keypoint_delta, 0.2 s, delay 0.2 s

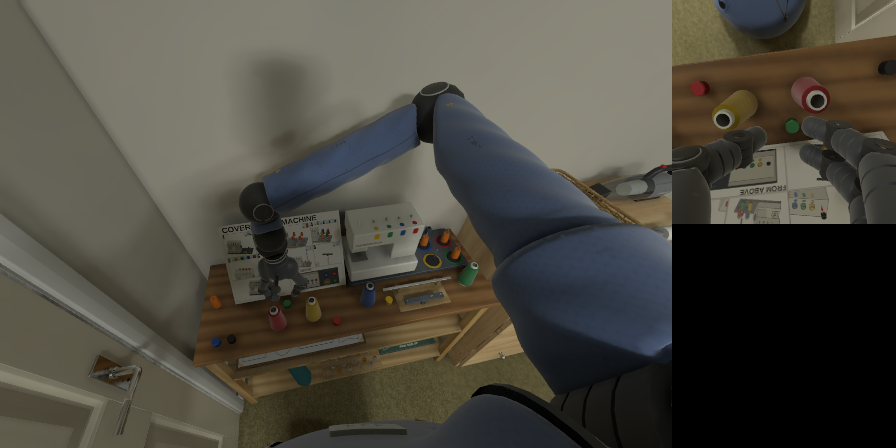R -161 716 404, 0 100 0, -100 0 -1, 34, tips 0 -29 177, 15 27 178, -15 27 178. Base. Camera 879, 0 71 70, 100 0 0

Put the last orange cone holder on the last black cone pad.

R380505503502500499493499503t500500500i500500500m500500500 B500500500
